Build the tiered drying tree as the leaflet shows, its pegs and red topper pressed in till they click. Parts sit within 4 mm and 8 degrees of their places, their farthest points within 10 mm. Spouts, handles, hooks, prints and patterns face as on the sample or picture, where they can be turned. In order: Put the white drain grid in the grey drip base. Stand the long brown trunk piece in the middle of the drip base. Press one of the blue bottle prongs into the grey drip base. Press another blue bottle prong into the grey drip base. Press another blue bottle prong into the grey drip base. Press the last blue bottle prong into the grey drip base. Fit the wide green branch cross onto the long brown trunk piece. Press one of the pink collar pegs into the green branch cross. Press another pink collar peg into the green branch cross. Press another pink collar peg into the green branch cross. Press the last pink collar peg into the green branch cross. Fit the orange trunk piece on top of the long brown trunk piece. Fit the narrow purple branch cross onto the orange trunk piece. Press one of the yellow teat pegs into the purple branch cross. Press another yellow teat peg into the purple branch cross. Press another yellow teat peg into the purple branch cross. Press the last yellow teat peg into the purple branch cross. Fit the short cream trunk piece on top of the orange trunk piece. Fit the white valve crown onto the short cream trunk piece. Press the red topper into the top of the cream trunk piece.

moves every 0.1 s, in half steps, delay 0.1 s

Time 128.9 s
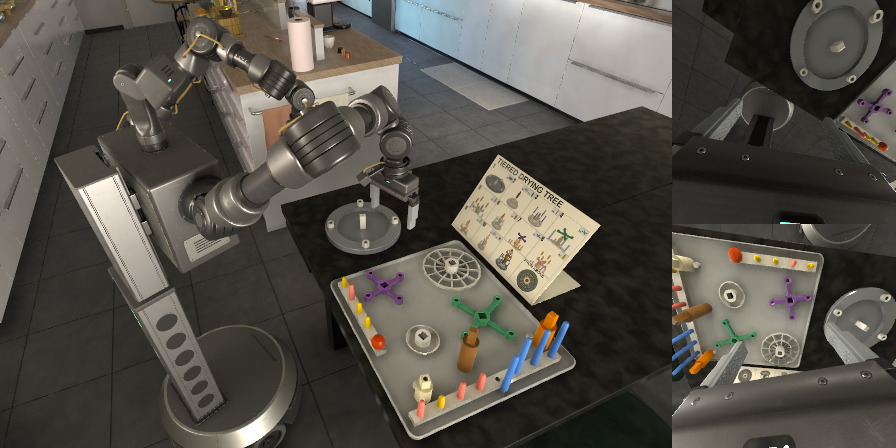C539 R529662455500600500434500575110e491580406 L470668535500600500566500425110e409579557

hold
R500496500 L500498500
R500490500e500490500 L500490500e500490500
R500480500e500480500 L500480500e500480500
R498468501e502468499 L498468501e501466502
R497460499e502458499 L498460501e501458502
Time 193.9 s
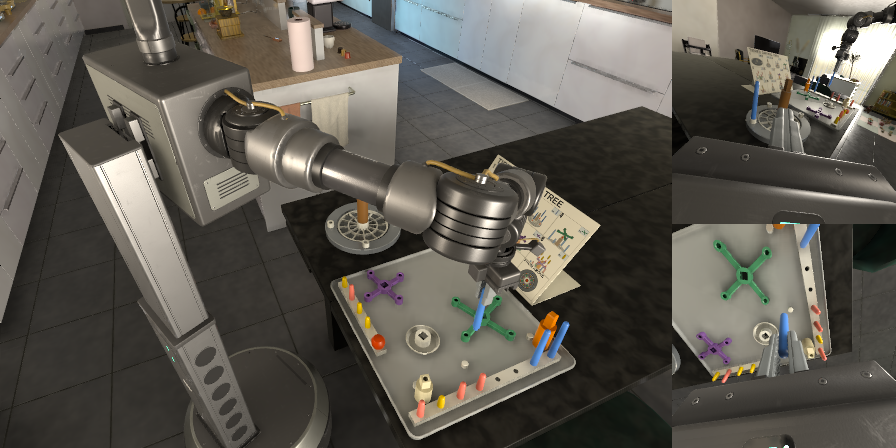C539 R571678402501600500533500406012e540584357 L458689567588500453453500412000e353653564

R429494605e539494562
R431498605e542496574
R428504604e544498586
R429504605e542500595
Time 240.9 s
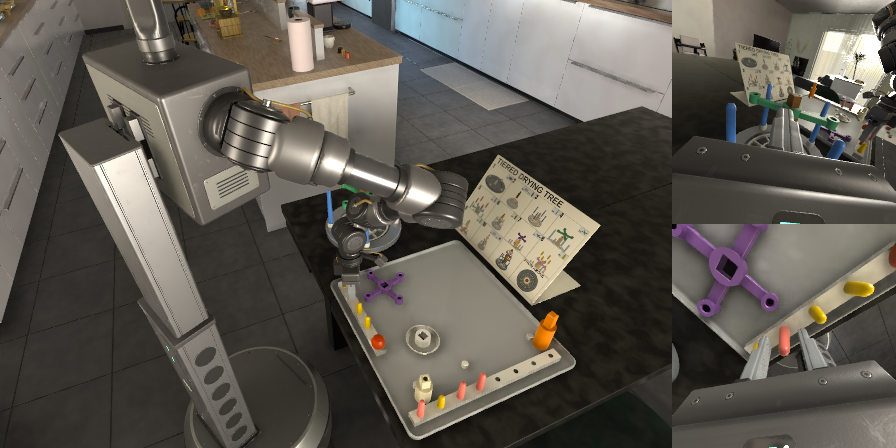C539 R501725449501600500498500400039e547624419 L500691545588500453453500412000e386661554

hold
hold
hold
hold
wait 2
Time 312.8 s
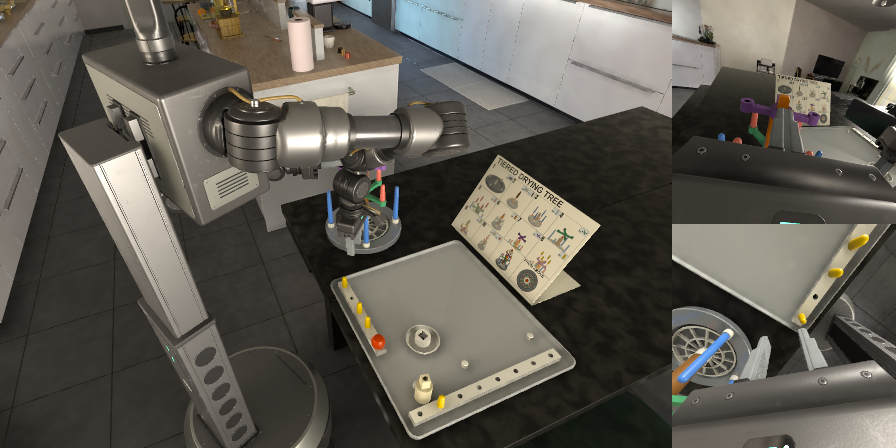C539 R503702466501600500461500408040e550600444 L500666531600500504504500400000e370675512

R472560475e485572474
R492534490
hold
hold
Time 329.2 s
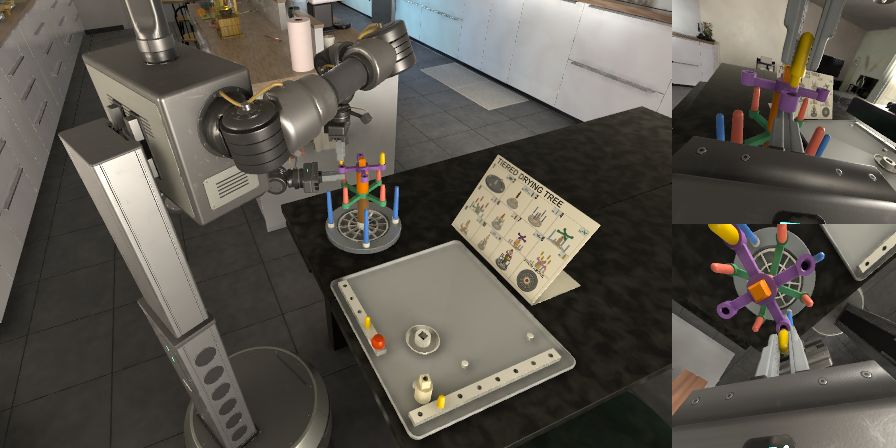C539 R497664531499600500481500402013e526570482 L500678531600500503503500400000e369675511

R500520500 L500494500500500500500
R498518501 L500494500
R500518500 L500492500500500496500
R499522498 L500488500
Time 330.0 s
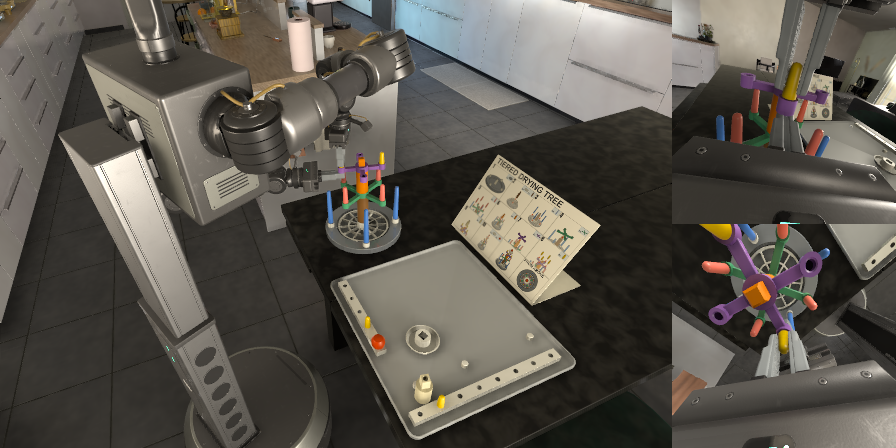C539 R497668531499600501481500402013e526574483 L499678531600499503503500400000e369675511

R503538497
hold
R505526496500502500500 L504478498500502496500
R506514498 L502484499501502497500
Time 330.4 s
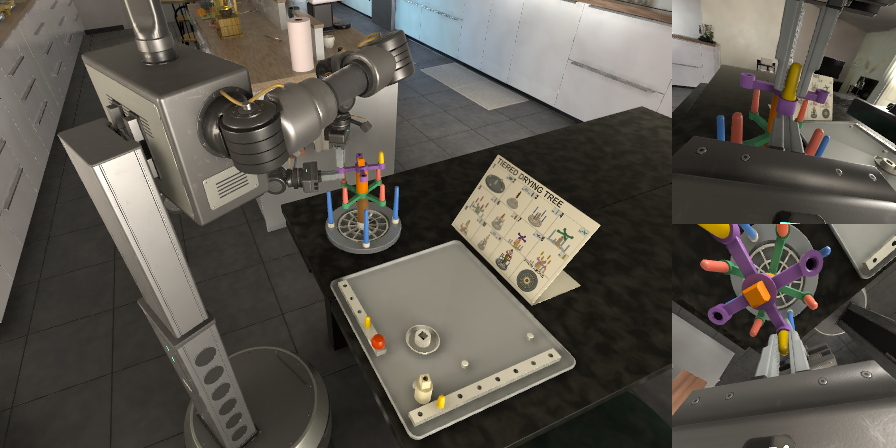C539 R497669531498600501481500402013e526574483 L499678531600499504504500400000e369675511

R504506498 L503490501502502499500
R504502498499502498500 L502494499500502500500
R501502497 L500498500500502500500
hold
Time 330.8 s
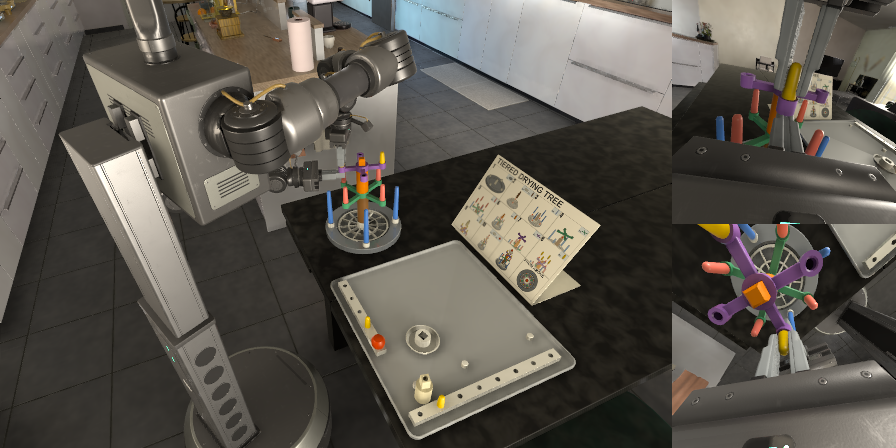C539 R497668531498600501480500402013e527574483 L500677531600500503503500400000e369675512

hold
hold
R501500497 L500506500
R501498497497500499526 L500510500501500502500
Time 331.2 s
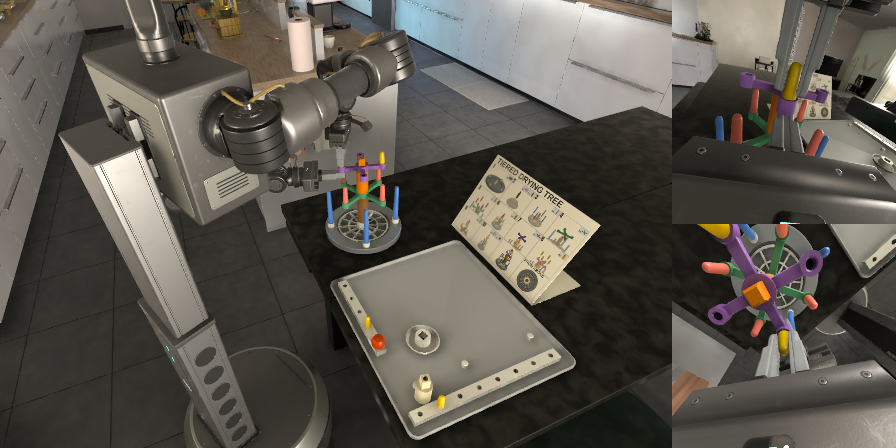C539 R497668531498600501480501402013e527574483 L500677531600499502502500400000e369675512

hold
L497508499
hold
hold
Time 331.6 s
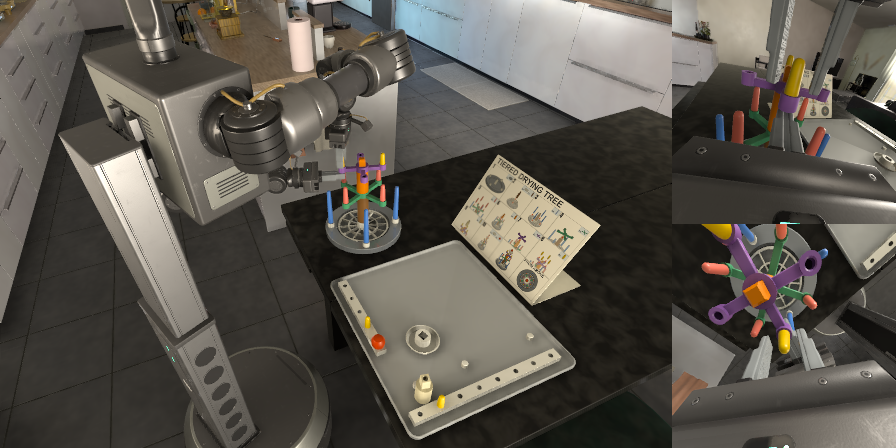C539 R497668531499600500480500402039e526574483 L500679531600500502502501400000e370675512

L500500500
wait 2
R500476500 L478500498
R499450498 L454500500
R500420489 L430498503500504500500
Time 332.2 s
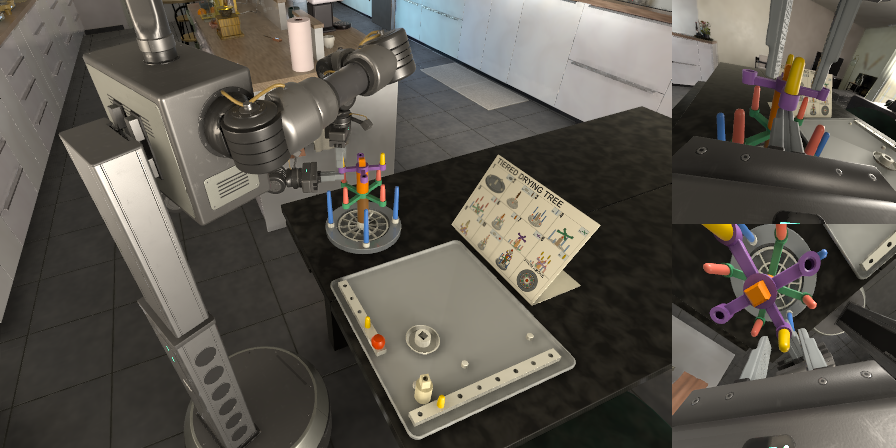C539 R498666531499600500480500402039e526573483 L498679531600500502502501400000e369675512

R501410476e509420475 L424492510499510498500
R505418459e513412464 L438488522500518500500
R507440445500500500500e521430457 L462486529500524500500
R512468426 L489484535500528500500
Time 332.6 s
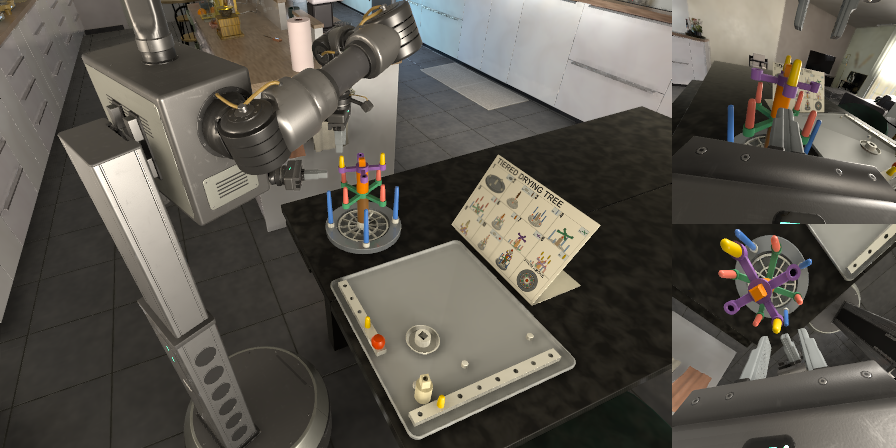C539 R498650526499600500480500402039e528560478 L485677533600500495495500400000e356673517

R515490411 L506484536500530500500
R516516398 L518482538500530500500
R515534390 L524482538500532500500
R514550388 L526482537500530500500
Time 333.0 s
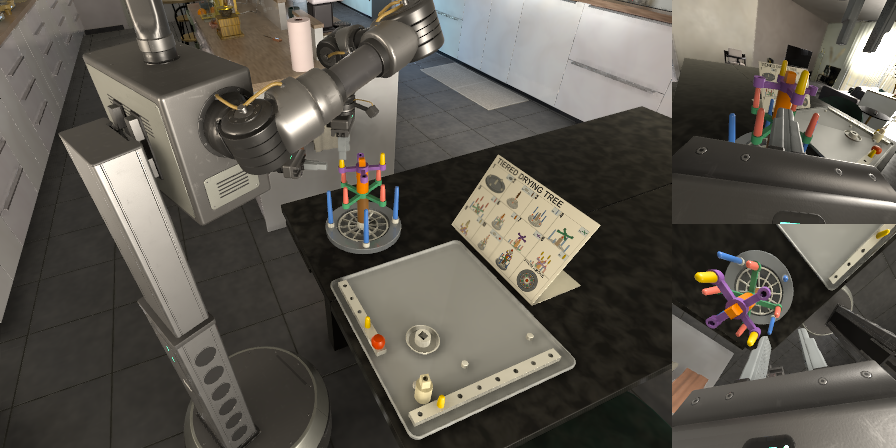C539 R501651506499600501480500402039e539557464 L487674541596500473473500404000e360668540

R513558391 L531482537500530500500
R514566392499498498500e539546449 L532484536500530500500
R514572394e536552450 L537484537500530500500
R513576397 L540484533500530500500
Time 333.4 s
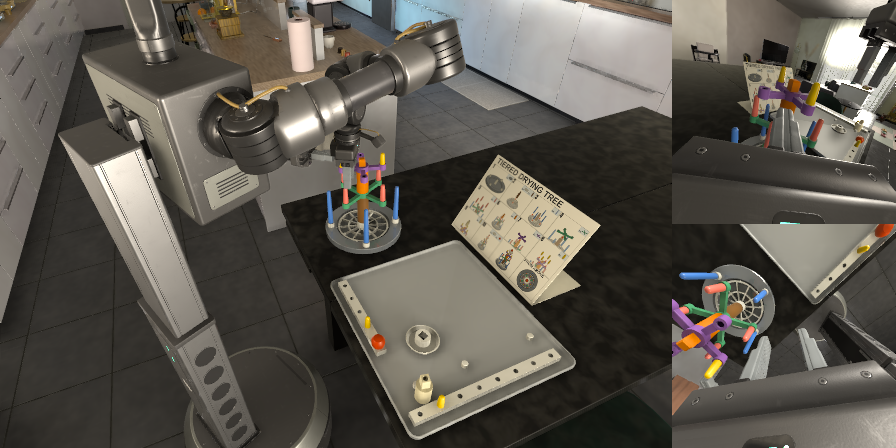C539 R503661488499600501481501402039e545563456 L492671547590500457457500410000e369663552

R513576397 L543482530500530500500
R512578398 L550482522500530500500
R514576399 L557482511501530502500
R512578400 L564484493501524502500
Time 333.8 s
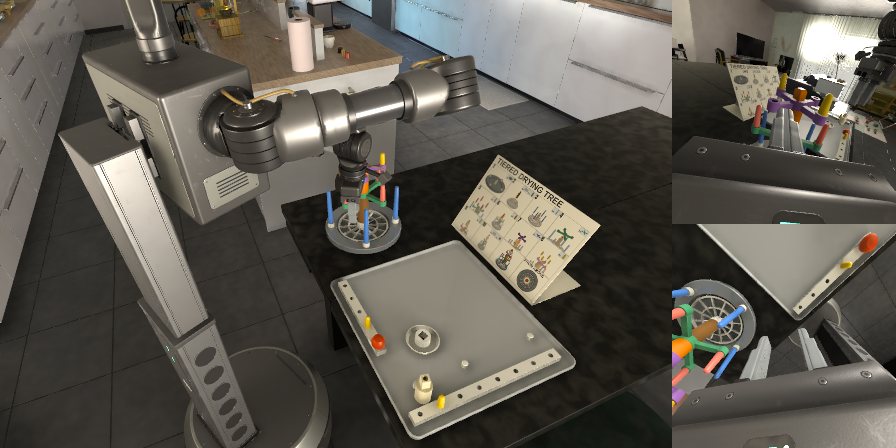C539 R505675469500600501481500402039e552576445 L500668552580499440440500420000e386653566

R514578399 L569488478501518502500
R512578398 L561494464
R513576397499500498500 L547496463502504499500
R512576398 L526500474
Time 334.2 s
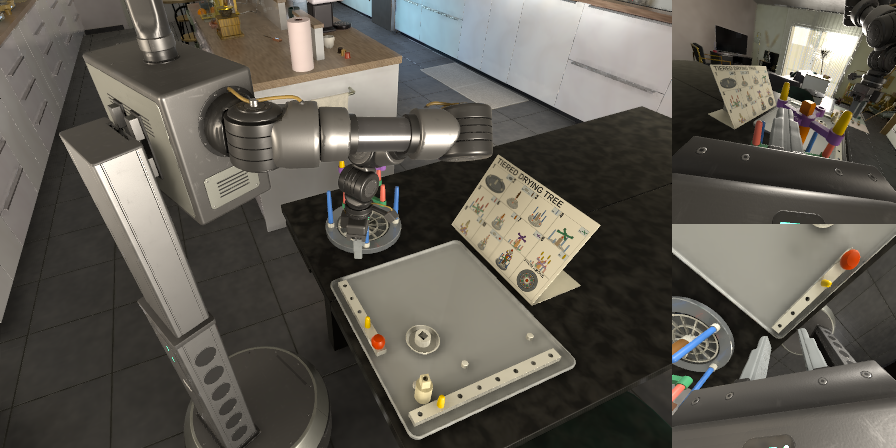C539 R508690450499600500481500402039e556591427 L512666548573500432432500427000e405643569

R510576400
R510578405e477558351 L500500500
R511576411
R510566431
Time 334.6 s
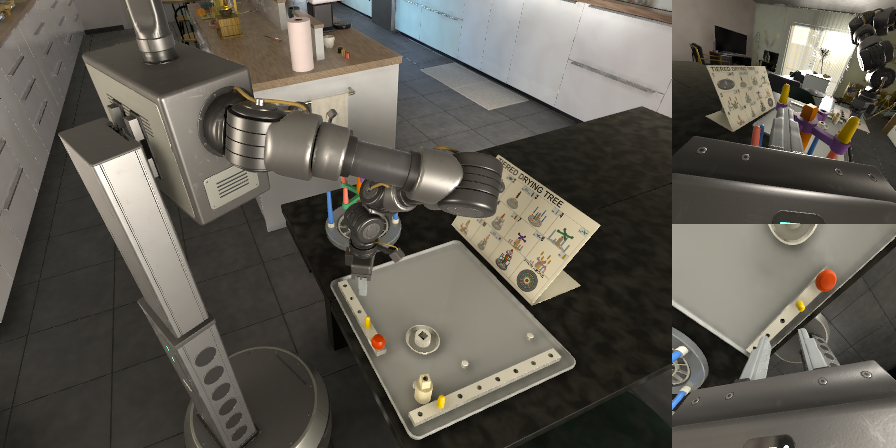C539 R510705432500600500481500402039e554603402 L514666546573500432432500427000e408643568

R508552456
R504530483
R501512497500498500500
R499500503
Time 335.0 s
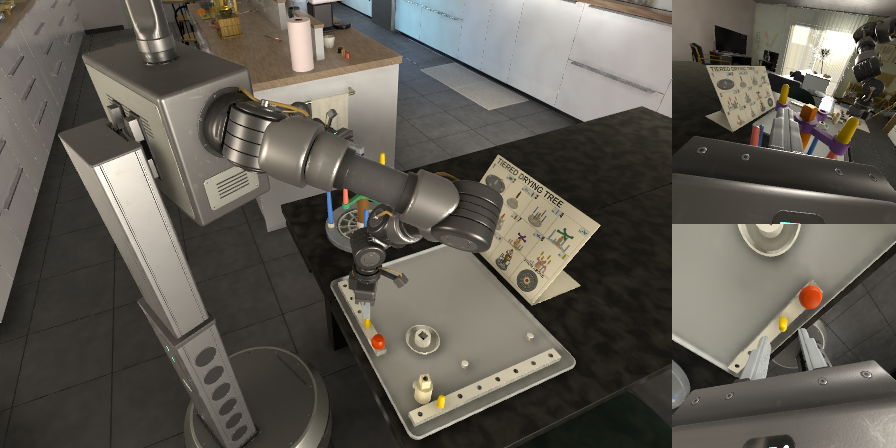C539 R511714424500600500481500402039e550609387 L514666546573500432432500427000e408643568

hold
hold
hold
R500522500
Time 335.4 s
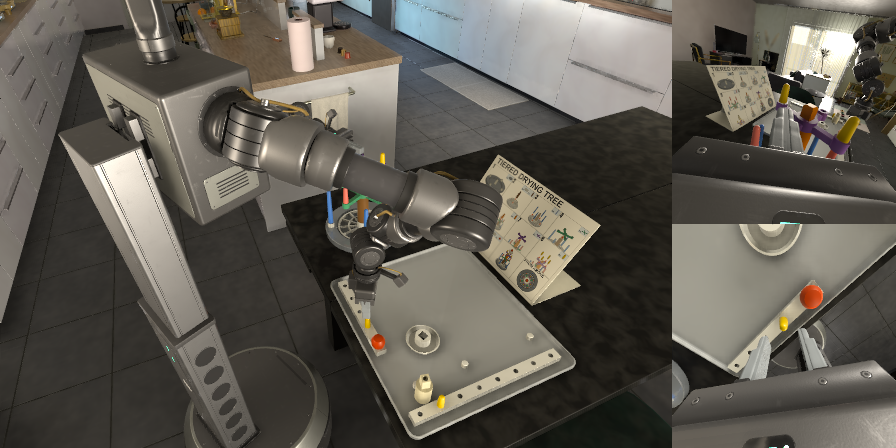C539 R511714424500600500482500402039e550609387 L514666546573500432432500427000e408643568

R498544501
R498564501
R498566501
R500558500
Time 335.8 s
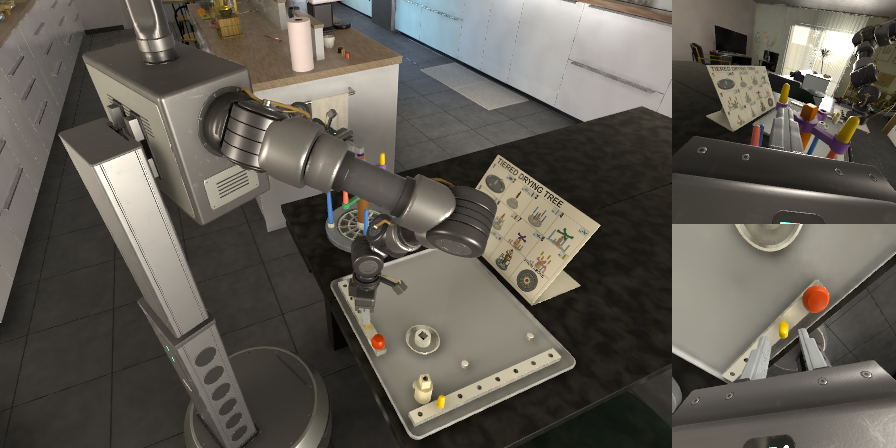C539 R511724424500600500481500402039e548615389 L514666546573500432432500427000e408643568

R500542500
R500522500
hold
hold
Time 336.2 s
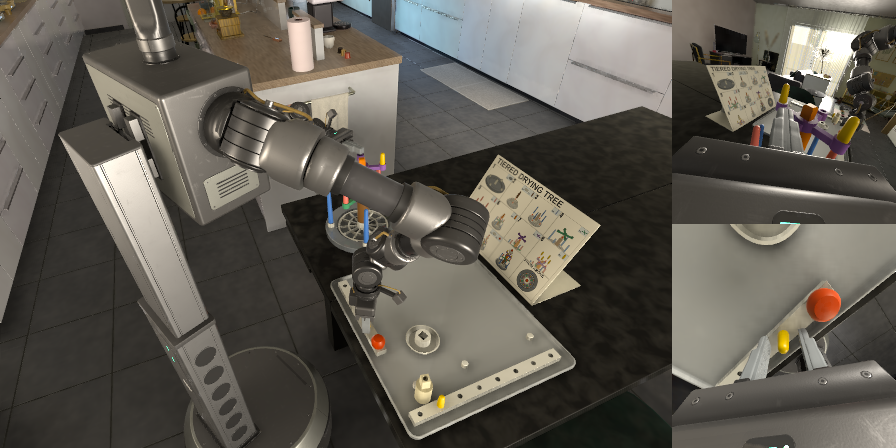C539 R511729424500600500482500402039e547618389 L514666546573500432432500427000e408643568

R500498500502500499460
Re504494505
hold
hold
hold
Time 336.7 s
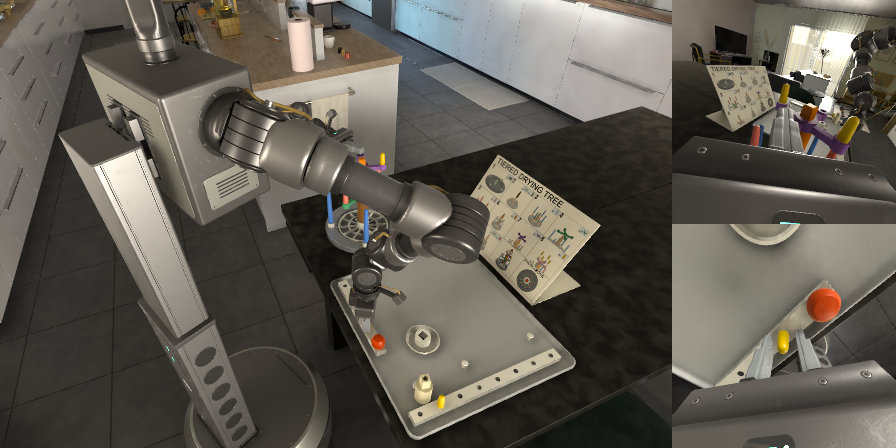C539 R511729424500600501482501402023e547618390 L514666546573500432432500427000e408643568

hold
hold
hold
R500478500
R500454504
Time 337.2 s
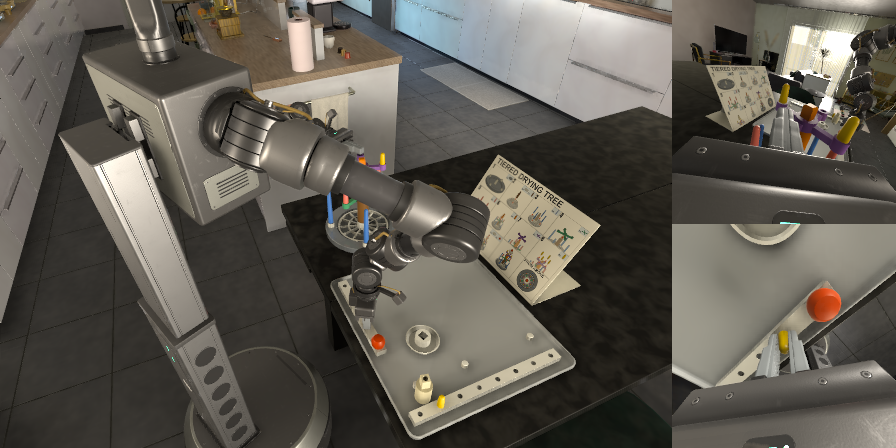C539 R511729424500600501482501402013e548618390 L514666546573500432432500427000e408643568

R500424520
R499408539
R502402562
R503408579498500501500
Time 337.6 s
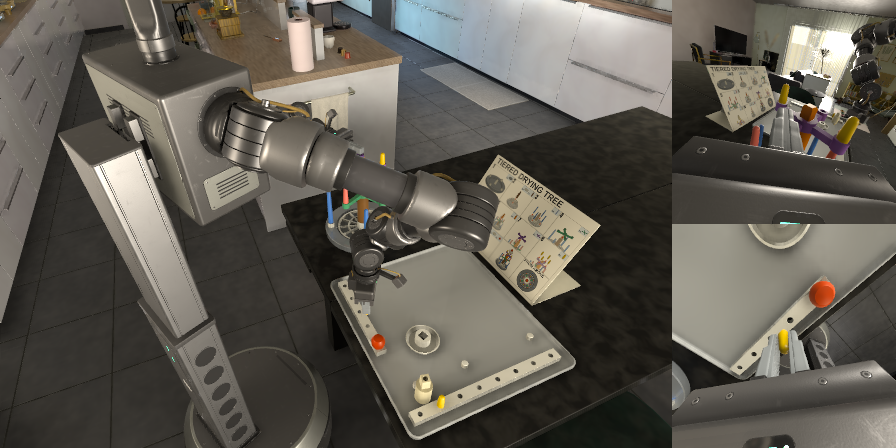C539 R511715428500600501482501402013e550611390 L514666545573500432432501427000e408643568

R505416589
R504420598e524448624
R503424601
R503428601
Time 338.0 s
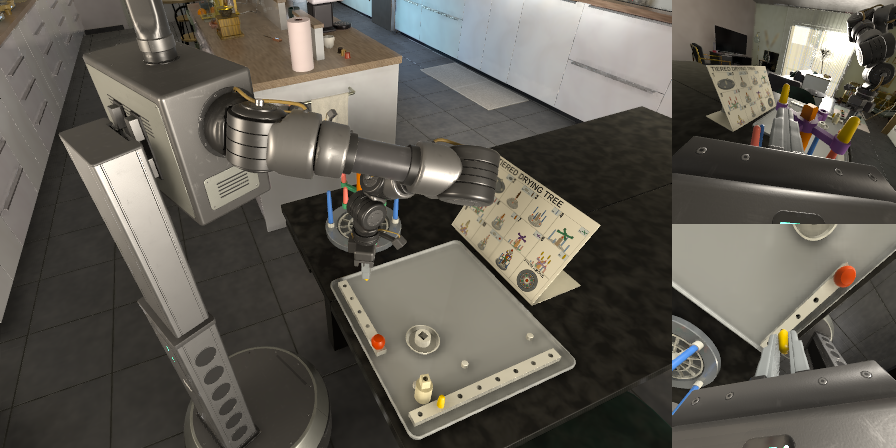C539 R512697447500600501482501402013e556600414 L515666546573500432432500427000e408643568

R502430603
R503432605
R503434605
R503434605
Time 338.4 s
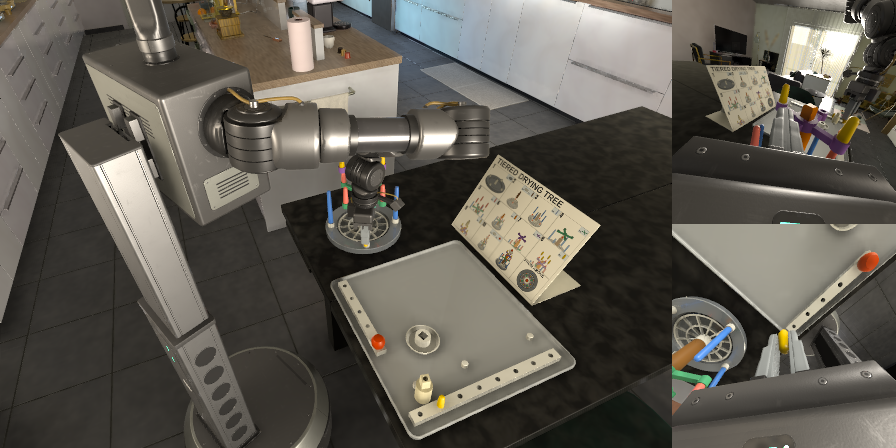C539 R512684467500600500481500402013e555589433 L514666546573500432432500427000e408643568

R503434605
R503434605
R503434605501500502500e472428572
R503434605e465418573
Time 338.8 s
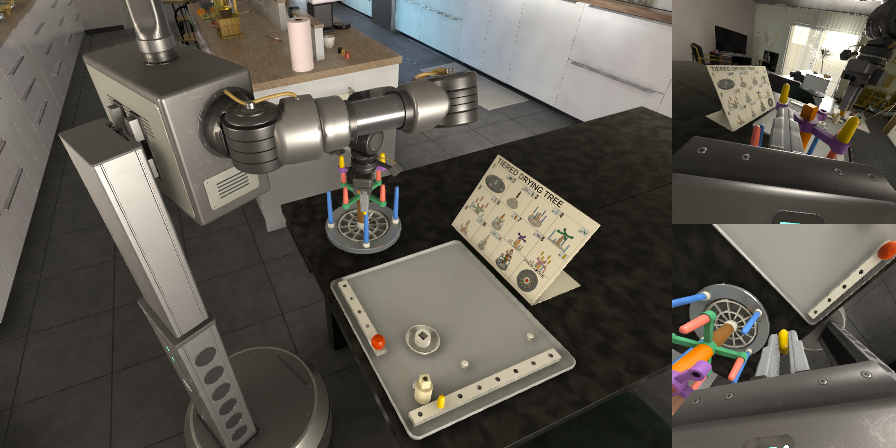C539 R513673484500600500481500402013e553582444 L514666546573500432432500427000e408643568

R503434607e462426570
R503438605e462448564
R502450599e462466559
R504468587e464480554
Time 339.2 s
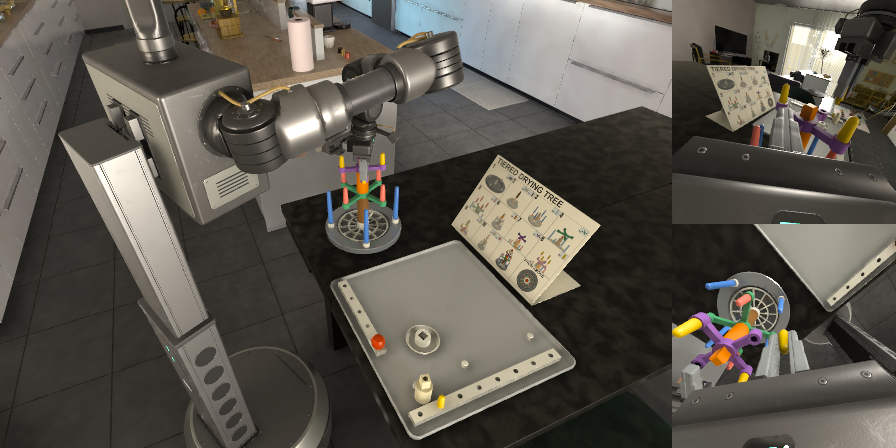C539 R513661504499600500481500402013e546568457 L514666546573500432432500427000e408643568

R503494564
R502516536
R501520513
hold
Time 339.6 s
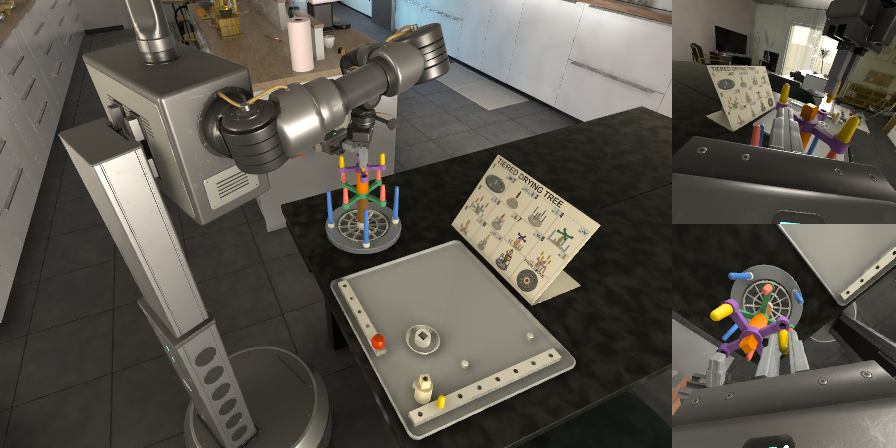C539 R514661515499600500481500402013e541567465 L514666546573500432432500427000e408643568

hold
R499500498
hold
R500506500 L500502500
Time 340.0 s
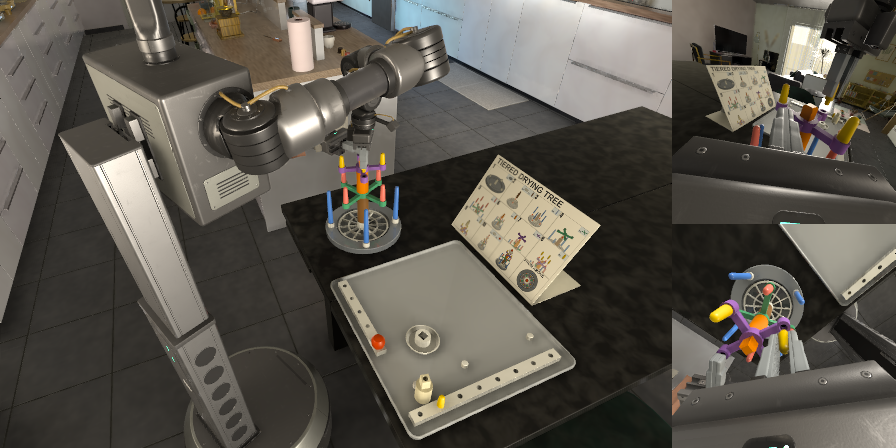C539 R514661515499600501481500402013e541568466 L514666546573500432432500427000e408643568

R500514500 L500506500
R500520500499502503500 L499508498
R499522498 L499506498
R500520500 L499504498501500502500
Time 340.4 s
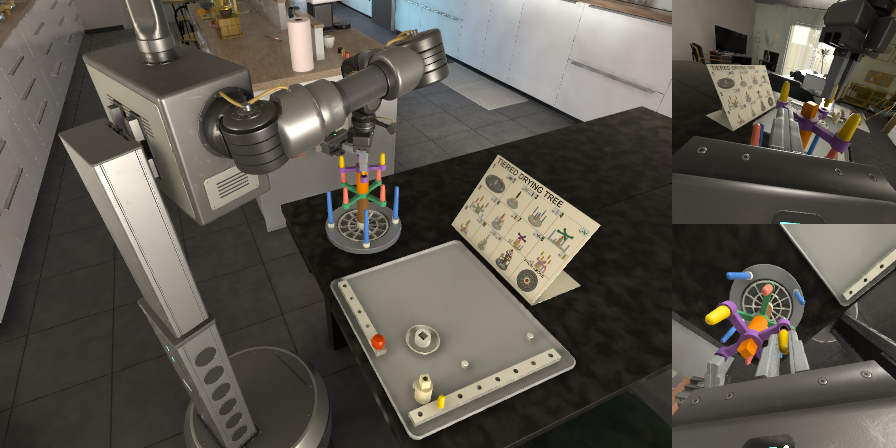C539 R514664515498600500481500402013e541570466 L514667546573500432432500427000e408643568

R500518500 L499504498
R500518500 L500506500502500504500
R499520498 L500510500503500503500
R499524498 L500514500504500505500
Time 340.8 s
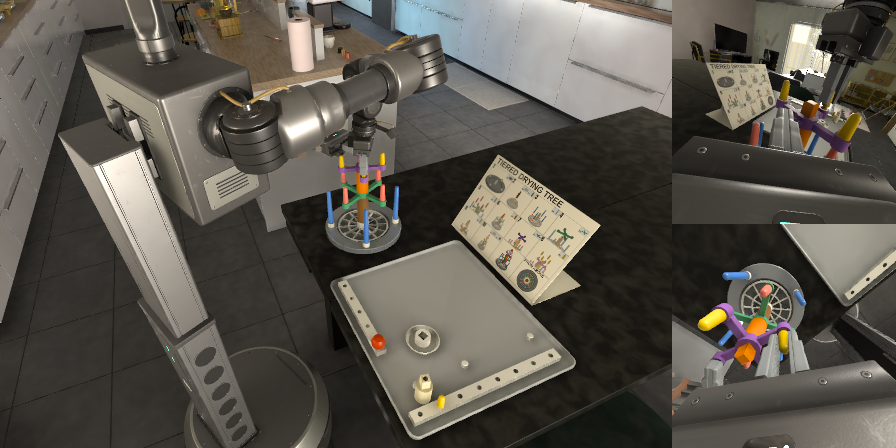C539 R514667515498600500481500402013e541573466 L514667545573501432432500427000e408643568

R500528500 L500518500505500507500
R502532499 L501524502506500508500
R502536499 L501530502506500510500
R503538501 L501532502
